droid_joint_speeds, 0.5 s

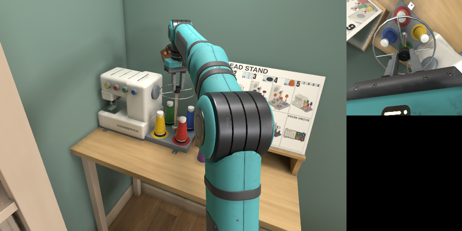R joints 58 20 68 0 92 -20, 475 -675 260, 0 1 -100, 62 78 0, 27. Base. Camera 164 133 632, 32 -80 -51, -92 -39 4

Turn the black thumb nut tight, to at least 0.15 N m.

[0.00, -0.01, 0.01, -0.01, -0.01, 2.09, 1.00, 0.000, 0.000, 0.000]
